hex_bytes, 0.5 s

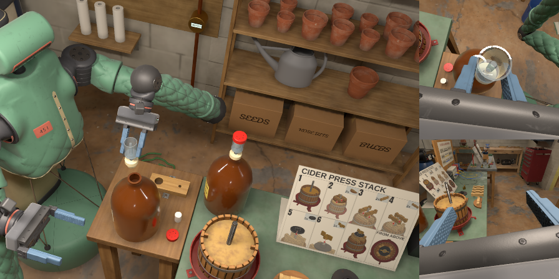R -234 893 430, 97 8 -23, -20 -24 -95, 110. L -130 928 732, -15 74 -66, -98 0 22, 37. Camera 1294, 8 76 65, 99 -11 0

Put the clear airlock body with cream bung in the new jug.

8037FC7FF80080080000085073796C800800800FFF
